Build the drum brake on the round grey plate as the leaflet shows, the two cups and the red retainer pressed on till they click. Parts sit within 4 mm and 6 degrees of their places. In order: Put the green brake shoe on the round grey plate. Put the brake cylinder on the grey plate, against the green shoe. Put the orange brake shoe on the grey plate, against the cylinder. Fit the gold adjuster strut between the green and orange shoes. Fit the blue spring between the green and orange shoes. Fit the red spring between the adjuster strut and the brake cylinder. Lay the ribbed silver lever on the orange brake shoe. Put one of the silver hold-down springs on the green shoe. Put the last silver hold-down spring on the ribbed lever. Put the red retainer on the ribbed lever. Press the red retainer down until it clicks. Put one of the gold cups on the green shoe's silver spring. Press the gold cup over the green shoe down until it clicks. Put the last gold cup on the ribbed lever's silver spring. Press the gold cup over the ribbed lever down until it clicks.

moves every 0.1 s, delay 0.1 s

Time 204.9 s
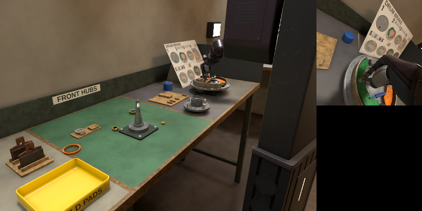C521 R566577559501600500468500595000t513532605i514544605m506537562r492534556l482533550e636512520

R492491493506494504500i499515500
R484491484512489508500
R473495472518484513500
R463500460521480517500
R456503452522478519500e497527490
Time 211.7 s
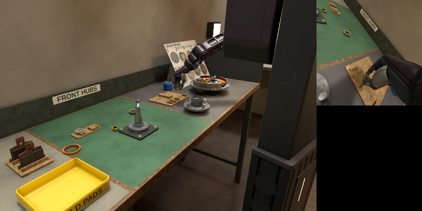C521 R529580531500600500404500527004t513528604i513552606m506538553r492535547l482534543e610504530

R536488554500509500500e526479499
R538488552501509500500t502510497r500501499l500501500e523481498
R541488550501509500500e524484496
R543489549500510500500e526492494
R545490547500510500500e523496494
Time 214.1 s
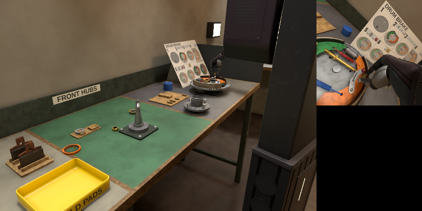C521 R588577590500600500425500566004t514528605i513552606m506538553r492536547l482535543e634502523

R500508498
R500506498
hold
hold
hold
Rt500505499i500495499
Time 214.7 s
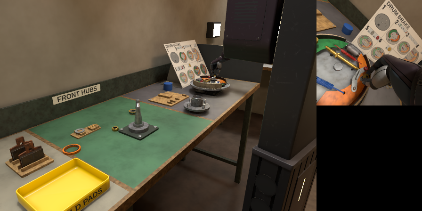C521 R588579590500600501425499566004t514528605i513551606m506538553r492536547l482535543e633503523

Rt500501500i500501500
Rt500498500i500502500
Rt500496500i500504500
Rt500493499i500506499m500500502r500500501l500500501
Rt499495500m500499505r500497503l500498504
Ri500502499r500498505l500499503
Rt499500500m500500505r500499503l501498504
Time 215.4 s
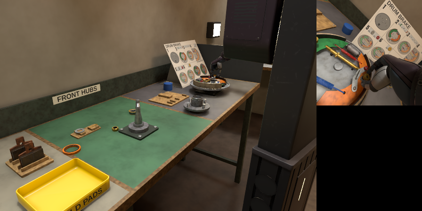C521 R588579590500600500425500566014t514522604i513558606m506538555r492535548l482535544e633503523

R499497499m499500505r500500502l500500502
R499494499i500499500r500501503
R499491499m500500502l500500501
R499490499m500500501r500500503l500500501
R499492500l501499502e499495502
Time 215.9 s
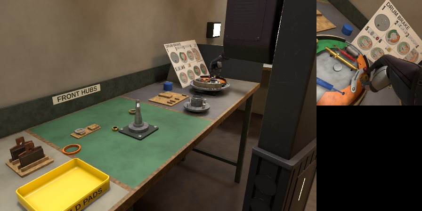C521 R588577590500600501425500566013t513522604i513558605m505537561r492535554l482534548e634502523

hold
hold
hold
Rt500505500i500496500
hold
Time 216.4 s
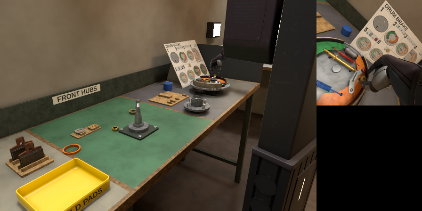C521 R588576590500600500425500566013t513522604i513557605m505537562r492534555l482533550e633501524

Ri500496500
Rt500504500i500496500
Rt500504500i500496500
Rt500504500i500495500
Rt500504500i500495500
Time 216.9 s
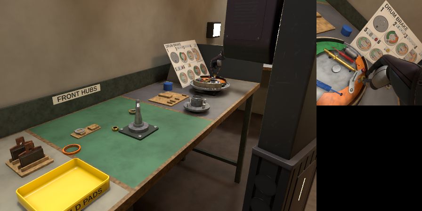C521 R588576590500600500425500566003t513529604i513551605m505537562r492534555l482533550e633501524

Rt500504500i501495500
Rt500504500i501495500
Rt500504500i501495500
Rt500503500
R500500498t500505498i501494498m500499500
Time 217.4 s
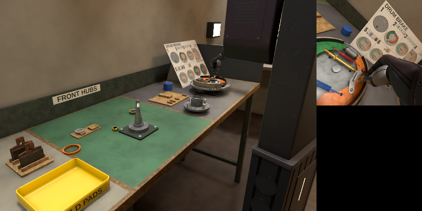C521 R588576590500600500425500566000t513534605i514545606m505537562r492534555l482533550e633501524

Rt501511496i502489496m500499498r500500498l500500498
Rt500509497i501491497m500500497
R499500499t500505498i500495498m500500497r500500497
Rm500500497l500500498
Rr499500498
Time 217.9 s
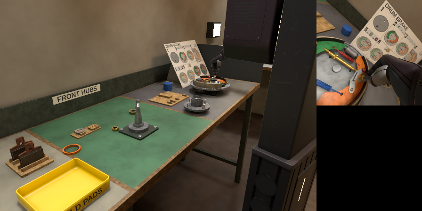C521 R588576590500600500425500566000t512533604i514542605m505537558r492534552l482533547e633501524

R499500498t501505499i501499500m500500499l500501499
R499502498t501505499m500500502r500500501l500500501
R500504498
R500507499t501507498i501495498m500500501
R500511499t501510497i501491497r500500499l500501500
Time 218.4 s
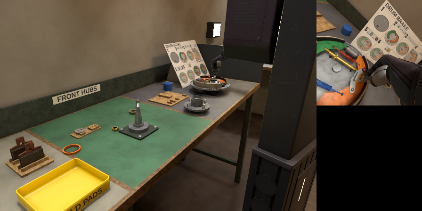C521 R588577590500600501425499566000t512534605i515543606m505536559r492534553l482533548e633502524

R499515499499500500500m500500498r500501498l500501499
R500518499t501511496i500491496l501501498
R499521500t501512496i500490496m500500497r500501498
R499523500t502514496i501488495r500500498l500500498
R500524501t503515495i502488495m500500497
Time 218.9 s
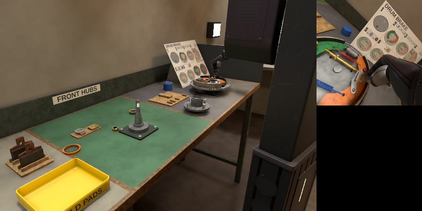C521 R588577590498600501425498566000t511535604i514542605m505537556r492535550l482534546e631504524

Rr499500498l500500498
R500521501t503511496i502490496m500501498l500501499
R499515500r500501499
R499508500t501512496
R499501500t501513495i500488495
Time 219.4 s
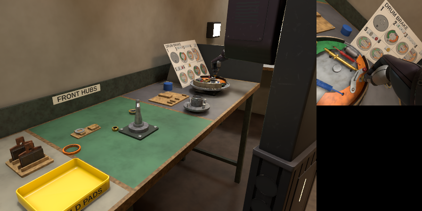C521 R588577590499600500425499566000t513535605i516542605m505537554r492535548l482535544e631504524

R499498499t501514495l500500499
R499498499t501513495
R499498498t502512496i502490496
Rt503511496l501500500
hold
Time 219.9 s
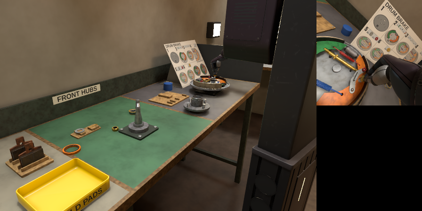C521 R588577590500600500425500566000t511536604i514542605m505538553r492536548l481535543e633502524

Rt503512496i502488495
Rt503513495i502487494
Rt502511496i500489495l500500501
Rt502500499i498499499m500499503r500500501l500499501
R500498498t502488500i499512501m500498506r500499503l500499504
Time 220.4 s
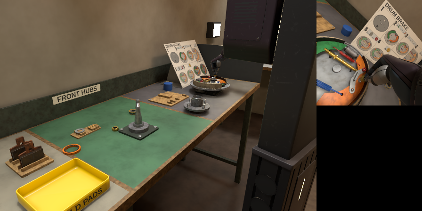C521 R588577590500600500425500566000t510536604i514542605m505538554r492536548l482535544e633502524

Rt502483500i499517501m500499507r500498506l500498506
R499499499i499515500m500500505
R499500499m500501503r500499504
R499501499t500497500i499503500
R500503498t501500500m500500501
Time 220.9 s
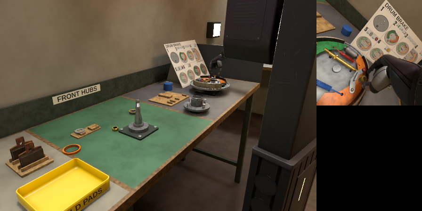C521 R588577590500600500425500566016t512519604i513559605m505536561r492534555l482533550e633502524

R500505498
R500505497
R499504497
hold
hold
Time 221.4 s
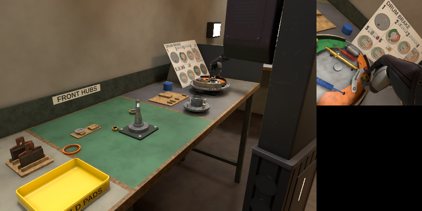C521 R588579590500600500425500566016t513520604i513560606m505536562r492533555l482533550e633503524

Rt500504500i500494500
Ri500493500
Rt500504500i500493500
Rt500504500i501493499
Ri501493500
Rt500503500i501497500
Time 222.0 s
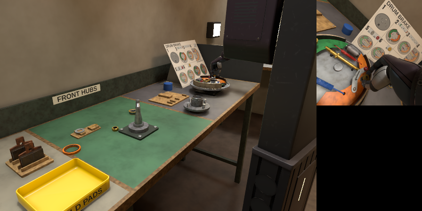C521 R588579590500600500425500566007t513524604i513552606m505536562r492533555l482533550e633503524

Rt499500500
Rt500502499i500495498m500500499r500500499
Ri500495498m500500498l500501499
R500498499r500501498l500501498
R500497499m500500498
R500495498
R500493498t500503500
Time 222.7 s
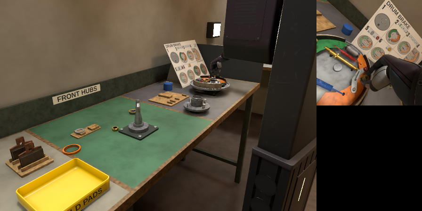C521 R588578590500600500425500566006t513525604i513550606m505537560r492534553l482534548e633503524

R500493498
R500494498t500501500
Rt500501500i500498500r500500499
Rt500502501i500499501m500500503r500499503l501499502
Rt500503501i500498501
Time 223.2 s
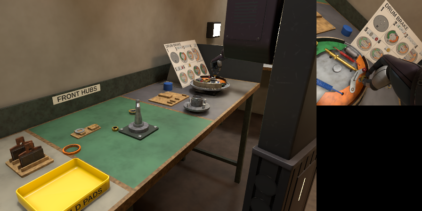C521 R588576590500600500425500566001t513528604i514546605m505536559r492534553l482534548e634502523

Rt500504500i501496500
Rt500506500l500500501
R499497498t500491500i499509500
R499495498i498514500
R500493498502500500500t500493500i499511500
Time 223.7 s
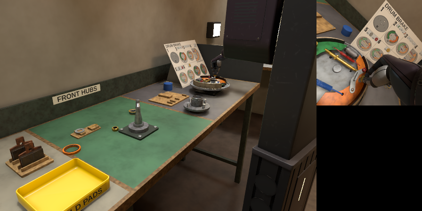C521 R588576590500600500425500566001t513528605i514547606m505536562r492533556l482533550e634502523

R501492496504500501500t499486500i499517500
R502490493506499502500t500476500i500525500e513491495
R502489490508499503500t500468498i500532498
R503488487510499503500
R505486484512498504500
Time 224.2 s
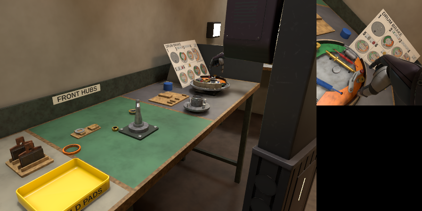C521 R589571587496599512424489564055t513494604i513587605m505537562r492533556l482533550e641497520

R505484483512498504500
R504485483511498504500
R502487483510498505500
R502488484509498504500
R501490487508499503500
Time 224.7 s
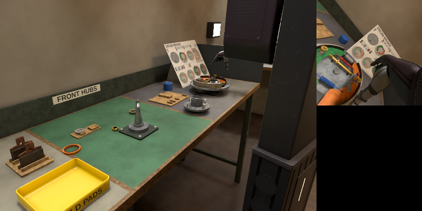C521 R592564581488595530423472558061t513489603i513589604m505537562r492533556l482533550e653495512

R501491489507500502500
R501492490507500502500
R502492491506499503500
R502492491506499503500
R503490490507499503500
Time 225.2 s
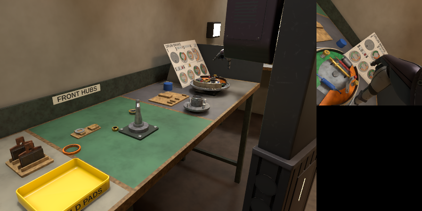C521 R593559576484590540424463553061t513489603i513589604m505537562r492533556l482533550e658494507

R503487488510499504500
R503485486511498505500
R503483483512498505500
R504481480513497506500
R505481480514497507500
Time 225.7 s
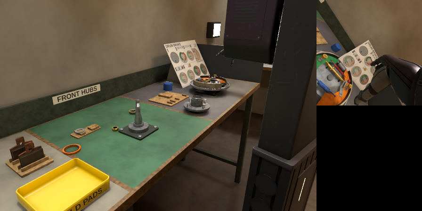C521 R595553570477581554426449544061t513489603i513589604m505537562r492533556l482533550e663491501

R504483481514497507500
R503487483512498506500
R502491486511498505500
R502494489509498504500
R502496492507499503500
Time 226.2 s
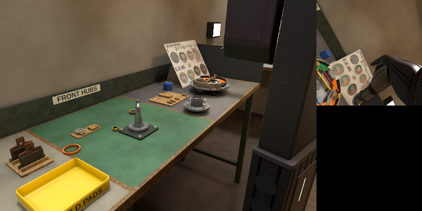C521 R597545562466563570431433527061t513489603i513589604m505537562r492533556l482533550e668489494

R501498495505499502500
R499499497504499502500
hold
R499500499501500501500
R499500499501500500500
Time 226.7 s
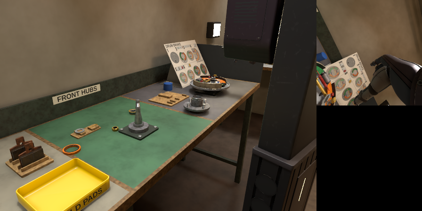C521 R598544560463558573433429522061t513489603i513589604m505537562r492533556l482533550e668489494

hold
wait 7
R498500500
hold
hold
R499499500
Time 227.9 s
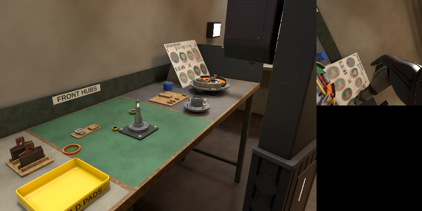C521 R598544560463557573433429522061t513489603i513589604m505537562r492533556l482533550e668489494

hold
hold
hold
hold
hold
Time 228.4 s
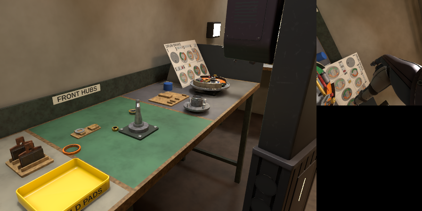C521 R598544561463557573433429522061t513489603i513589604m505537562r492533556l482533550e668489494

hold
hold
hold
hold
hold
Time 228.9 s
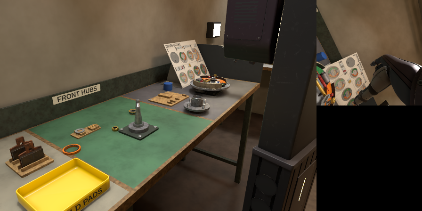C521 R598544561463557573433429522061t513489603i513589604m505537562r492533556l482533550e668489494

done
